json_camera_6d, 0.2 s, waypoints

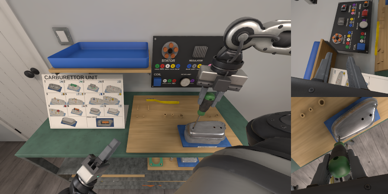R 217 17 372, 1 77 64, 95 19 -24, 32. L -111 172 390, 60 -71 38, 0 47 88, 30. Base. Head -33 40. Camera 523, 0 -77 -64
{"right": {"position": [0.217, 0.017, 0.372], "rotation": [0.308, -0.613, 0.728, 0.951, 0.193, -0.240], "gripper": 0.032}, "left": {"position": [-0.111, 0.172, 0.390], "rotation": [0.800, 0.530, -0.280, -0.002, 0.470, 0.883], "gripper": 0.030}, "base": [0.000, 0.000, 0.000], "head": [-0.575, 0.698]}

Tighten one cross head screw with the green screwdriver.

{"right": {"position": [0.218, 0.019, 0.375], "rotation": [0.453, -0.568, 0.687, 0.892, 0.283, -0.353], "gripper": 0.022}, "left": {"position": [-0.111, 0.171, 0.391], "rotation": [0.801, 0.529, -0.281, -0.002, 0.471, 0.882], "gripper": 0.030}, "base": [0.000, 0.000, 0.000], "head": [-0.575, 0.698]}
